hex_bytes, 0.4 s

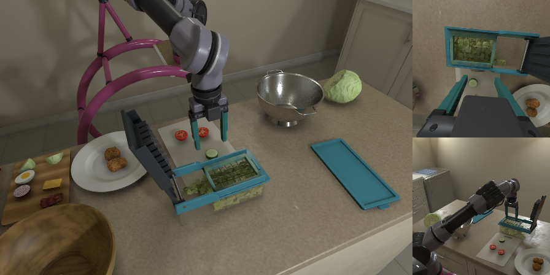R -10 461 494, 2 100 0, -93 2 -36, 64. Camera 1530, -3 67 74, 100 5 0

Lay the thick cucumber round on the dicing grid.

532700B297BA80981233A
